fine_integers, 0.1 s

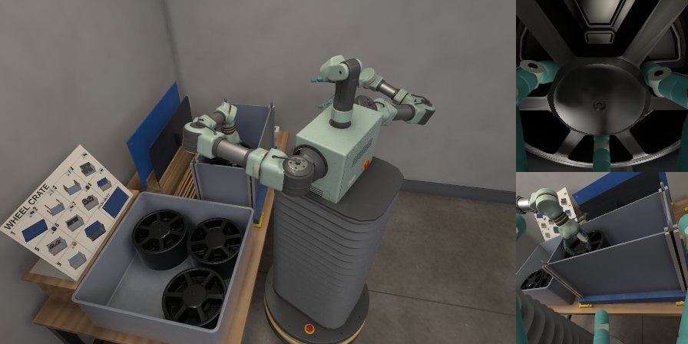R 333 -413 1124, 70 70 -13, 27 -43 -86, 142, tips 0 -82 146, 71 41 146, -71 41 146. L 507 23 913, -1 1 -100, -6 -100 -1, 81, tips 0 46 146, 42 -26 146, -43 -25 146. Base. Camera -327 840 1892, 47 -57 -68, -78 -62 -3
33269,-41258,112416,-17870,2336,-9571,14210,0,-8174,14636,7135,4136,14644,-7110,4078,14619,50659,2325,91315,-31340,919,84,8061,0,4592,14618,4227,-2563,14633,-4269,-2518,14644,0,0,0

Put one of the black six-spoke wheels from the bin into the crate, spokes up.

33210,-41261,112436,-17866,2329,-9577,14210,0,-8251,14686,7129,4131,14651,-7106,4067,14626,50579,2390,87137,-31337,919,57,6599,0,1619,13810,-251,-508,12836,148,-387,12838,-4,6,6
